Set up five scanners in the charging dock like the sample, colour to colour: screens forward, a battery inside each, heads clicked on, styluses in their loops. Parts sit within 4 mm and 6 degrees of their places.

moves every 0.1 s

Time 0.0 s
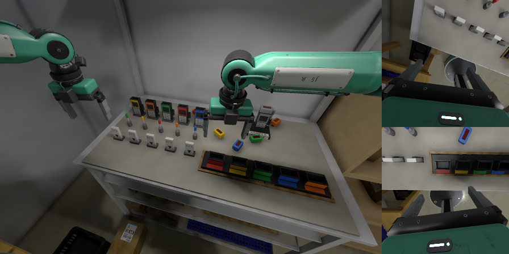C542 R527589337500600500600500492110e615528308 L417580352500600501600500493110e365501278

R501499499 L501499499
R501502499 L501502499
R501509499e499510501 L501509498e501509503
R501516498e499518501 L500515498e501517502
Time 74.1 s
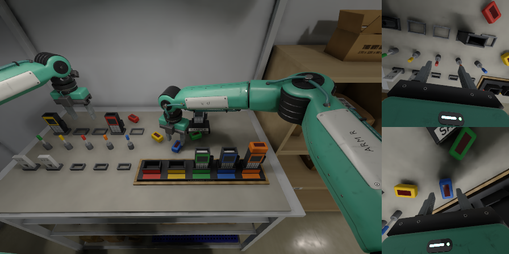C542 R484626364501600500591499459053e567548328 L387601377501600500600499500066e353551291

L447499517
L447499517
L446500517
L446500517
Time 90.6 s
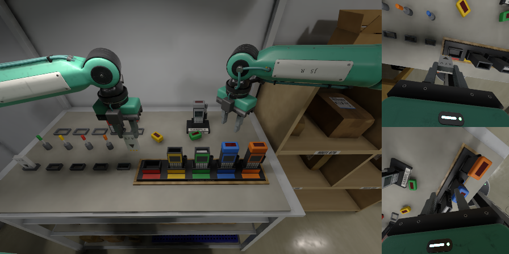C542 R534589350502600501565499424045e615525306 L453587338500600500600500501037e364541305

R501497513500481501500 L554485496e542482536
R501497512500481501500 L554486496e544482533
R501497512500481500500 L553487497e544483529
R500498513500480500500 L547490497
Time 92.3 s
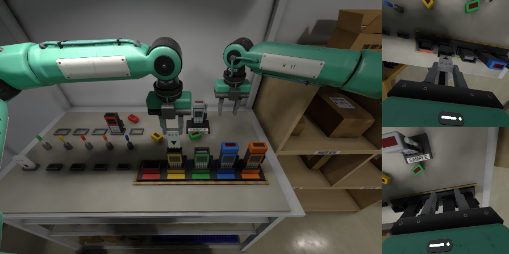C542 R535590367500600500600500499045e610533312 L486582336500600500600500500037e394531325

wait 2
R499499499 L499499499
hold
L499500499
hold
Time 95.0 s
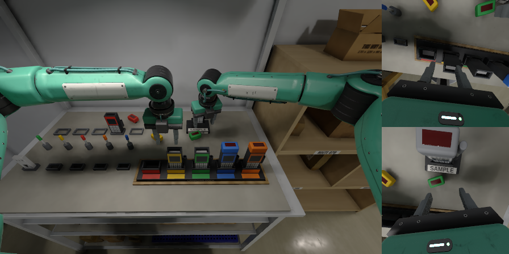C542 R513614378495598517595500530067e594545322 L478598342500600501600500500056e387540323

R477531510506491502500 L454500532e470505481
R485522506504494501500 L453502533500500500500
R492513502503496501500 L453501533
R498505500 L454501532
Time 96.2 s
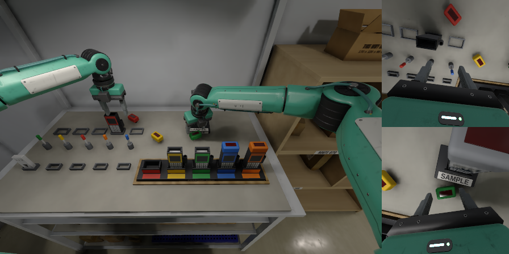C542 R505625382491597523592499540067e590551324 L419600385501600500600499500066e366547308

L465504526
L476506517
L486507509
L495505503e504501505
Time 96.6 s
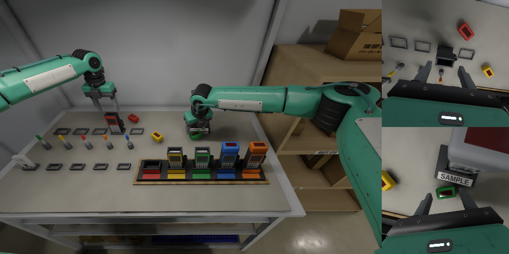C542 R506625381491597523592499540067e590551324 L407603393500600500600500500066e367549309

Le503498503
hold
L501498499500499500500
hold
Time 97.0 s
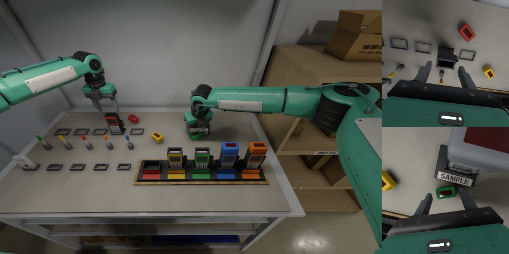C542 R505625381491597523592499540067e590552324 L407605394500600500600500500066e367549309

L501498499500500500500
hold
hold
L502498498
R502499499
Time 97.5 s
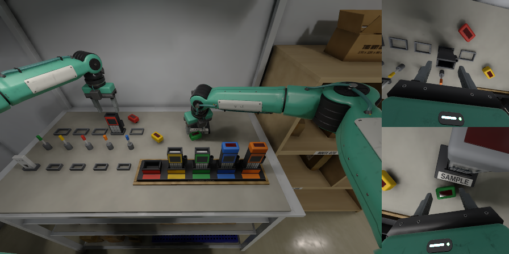C542 R505625381491597523592499540067e590552324 L407604394500600500600500500066e367549309

L502498499
hold
hold
hold
L501506498
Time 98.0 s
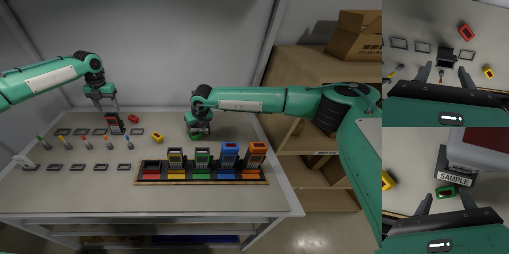C542 R506625381491597523592499540067e590552324 L407604394500600500600500500066e367549309

L501514498
L500521499
L500523499
L501518499
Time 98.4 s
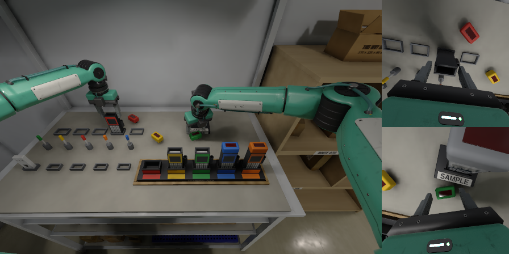C542 R506625381491597523592499540067e590552324 L407614394500600500600500500066e367552309

L501511498
L502504499
hold
hold
L500498499500500500460
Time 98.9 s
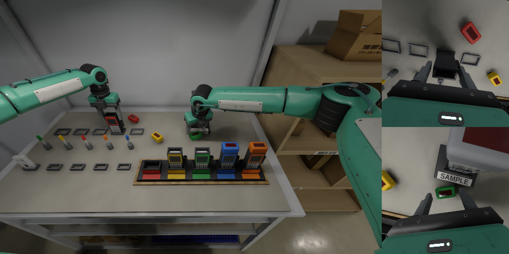C542 R506625381491597523592499540067e590552324 L407616394500600500600500500066e367554309

L500498499500500500460
L501498498500500500460
L501499498500500500490
L501497499500500500490
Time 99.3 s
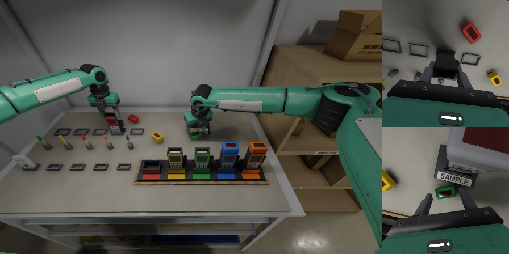C542 R506625381491597523592499540067e590552324 L407616394500600500600500500051e367554309

L501491499500500500490
L502482499
L503468497e503486502
L506458493
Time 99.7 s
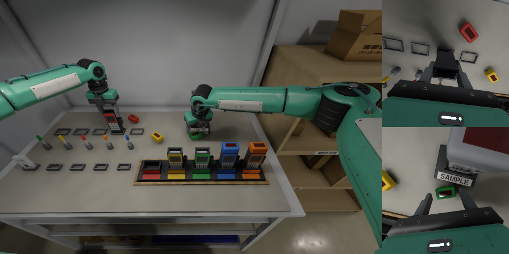C542 R506625381491597523592499540067e590551324 L408609393500600500600500500051e367551309

L515456484
L525461474
L531465467
L534470464e498486495
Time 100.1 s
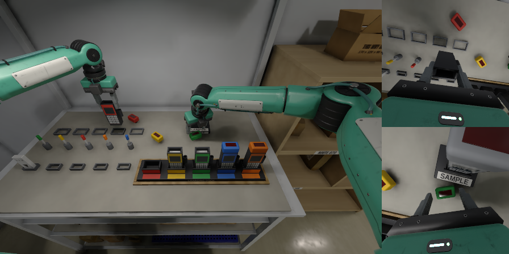C542 R506625381491597523592499540067e590551324 L416592384500600500600500500051e365545306

L537477461
L539485459
L541493458
L541497458
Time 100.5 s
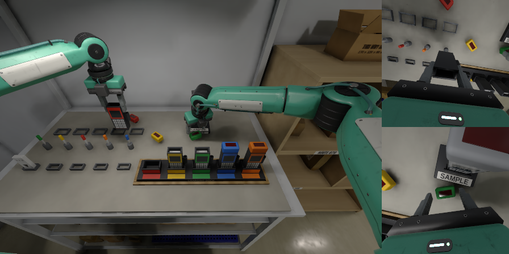C542 R506625382491597523592499540067e590551324 L432586368500600501600500500051e364541305

L542502458
L543504457e508496508
L542507457e512495511
L540508458e513495512
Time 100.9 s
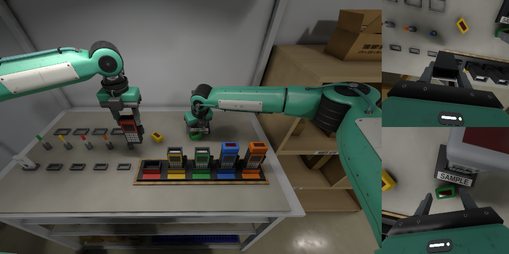C542 R506625382491597523592499540067e590552324 L449588350500600500600500500051e367539307

L536510463
L530511468
L522510478
L513508487
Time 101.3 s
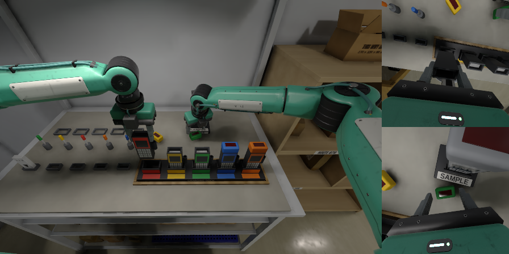C542 R506625382491597523592499540067e590552324 L461592337500600500600500500051e372539312

L506505494
L502501497
hold
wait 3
L501499500
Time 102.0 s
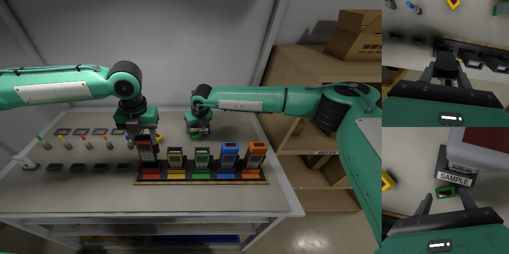C542 R506625382491597523592499540067e590552324 L462594336501600500600499500051e372539312

L501500500
hold
hold
hold
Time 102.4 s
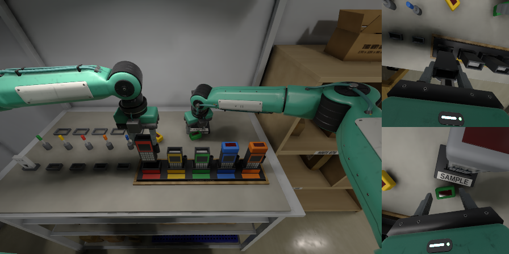C542 R506625382491597523592499540067e590552324 L462594336501600500600499500051e373540313

R501501498497501499500 L500507498
R501504497494501498500 L500515499501500501500
R500507497492501497500 L500519499
R500509497492501497500 L501519499
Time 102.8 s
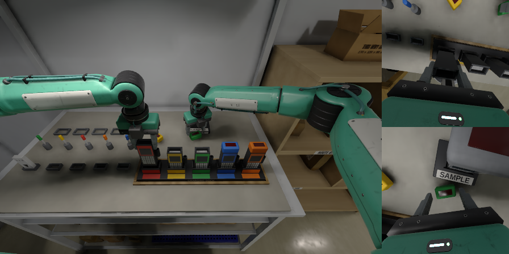C542 R506627381494599514592500538067e587553325 L462601336500600501600500500051e373542313

R501515497495500498500 L501521498
R501520498498500499500 L501522499
R502519498 L501518499
R501513498 L501512499
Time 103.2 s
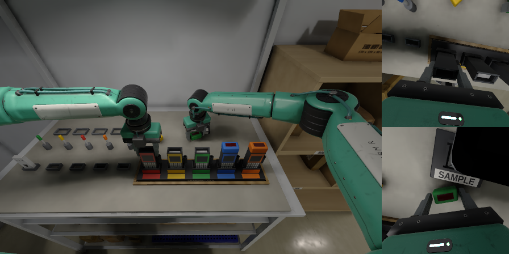C542 R506635380496599511592500538067e584557326 L462610336500600501600500500051e373547314

R501506499 L501506499e500501501
hold
hold
R501499499500500500460 L501500499500500500512
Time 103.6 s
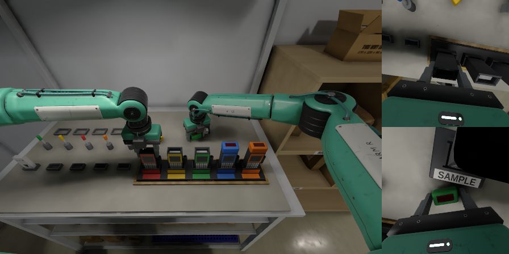C542 R506636381496599511592500538067e584558326 L462611337500600501600500500053e373547314

R501499499500500500460
R501499499500500500460
R501498499500500500490
R501497499500500500490 L501497498
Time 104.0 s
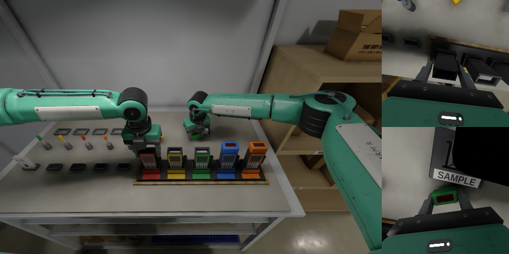C542 R506636381496599511592500538054e584558326 L462611336500600501600500500064e373547314

R500491499500500500490 L501491498
R500483499 L500484499
R501470499 L498475499
R501459497 L493469499
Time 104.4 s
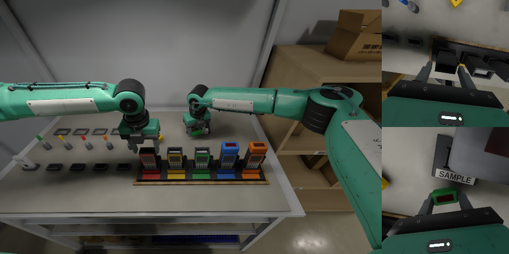C542 R506627381496599511592500538054e585555325 L461603336500600501600500500064e372545313

R502455488500503500500e508474496 L481476499
R503456477500506500500e512471494 L467487500500500500488
R503461464500509500500 L455497501
R504466456500510500500 L448503501e466509461
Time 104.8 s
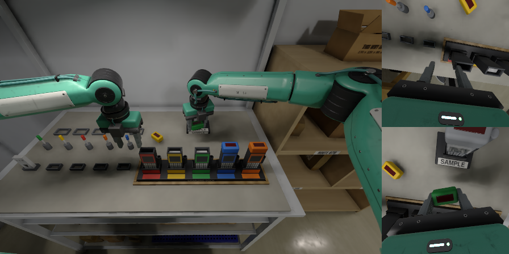C542 R507610370497599512596500529054e590543323 L446599337501600501600499500052e362544303

R505469452500511500500 L445505501e469510459
R506469451500512500500 L445505501e470511457
R506470451499513500500 L445505501500500501500
R505472452499512500500 L445505501
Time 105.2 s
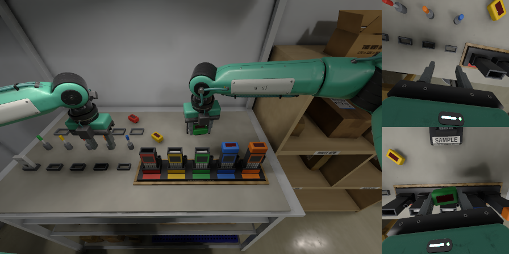C542 R508598350499599512599500512054e597533319 L422602338500600500600500500052e349549285

R505479456499511501500 L445505501
R504487462499509500500 L446505501
R504495473500507500500 L446505501
R502501482500505500500 L445505501
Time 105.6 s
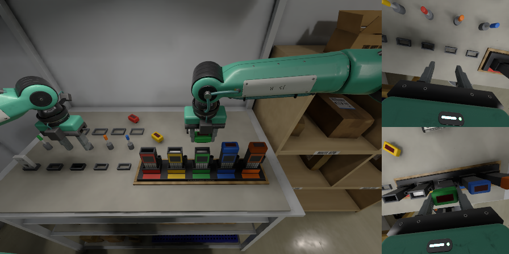C542 R510593336500599512600500500054e601528316 L399604339500600501600500500052e342554268

R502502491 L444505501
L446504501
R501500499 L446504501
L446504501
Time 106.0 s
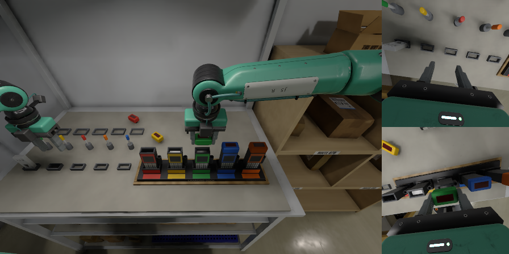C542 R510594335500599512600500499054e601528316 L375607340500600500600500500052e339557256

L445505501
L445504501
L446504501
L447504501
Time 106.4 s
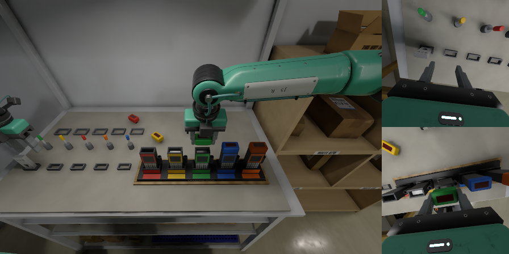C542 R510594335500599512600500499054e601528316 L352609341500600501600500500052e338558249

L453506501
L462508500
L475508500
L486507500
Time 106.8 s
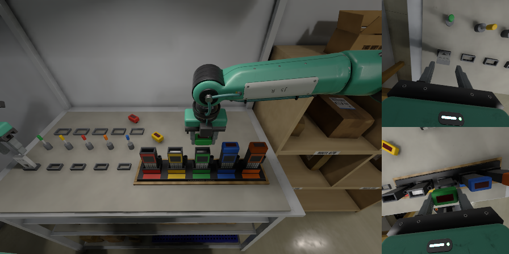C542 R510594335500599512600500499054e601528316 L337613342500600501600500500052e338558248

L495504500
hold
hold
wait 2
R501507498 L501503499
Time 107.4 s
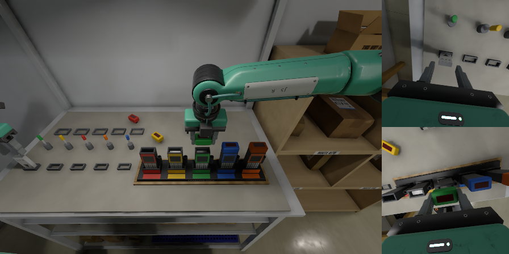C542 R510594335500599512600500499054e601528316 L336614342500600501600500500052e338558248

R501514498 L501509499499499500500
R501519498 L501514499
R501519499 L501515499
R501518499 L501512498
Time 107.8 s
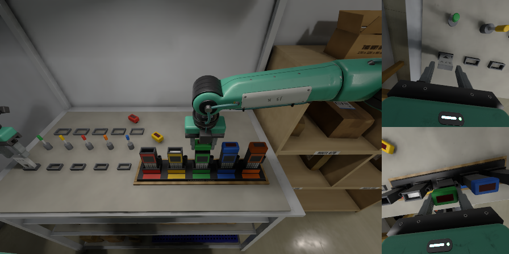C542 R510601335500599512600500499054e601532317 L336620342500600500600500501052e338558249

R501515498 L501507498501500499460
R501513498 L501502499501500499460
R501515498 L500500499500500500460
R501513499 L501500500
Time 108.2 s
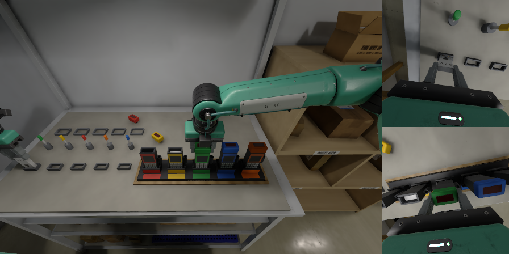C542 R510605335500599513600500499054e601534318 L336622342500600500600500501037e338558250

R501511499 L501499500
R501506499 L501493500
R501500499499499500513 L502485500
R501499499 L507474500
